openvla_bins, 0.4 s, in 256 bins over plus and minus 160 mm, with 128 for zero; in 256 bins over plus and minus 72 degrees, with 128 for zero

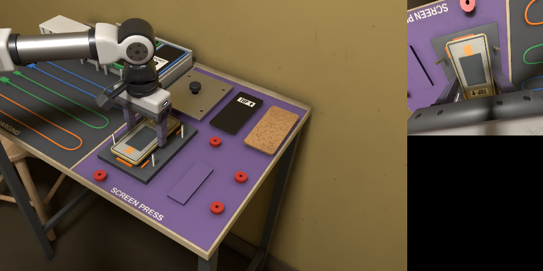R -125 -7 841, -2 72 69, -84 -39 38, 74. Base. Camera 1471, 3 -72 -69

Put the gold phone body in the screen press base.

132 132 131 128 128 128 148 128 128 128
